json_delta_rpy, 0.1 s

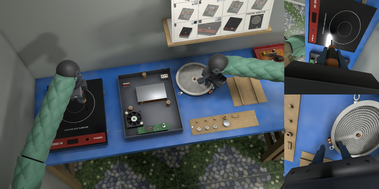R 745 -153 62, 0 -1 -100, 88 48 0, 44. L 772 469 246, 0 0 -100, 99 -12 0, 29. Base. Camera 105 317 1415, 46 -8 -89, -26 -96 -5

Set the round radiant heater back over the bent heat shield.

{"right": {"position": {"x": -0.3, "y": 0.7, "z": -9.4}}, "left": {"grip": 0.00}}
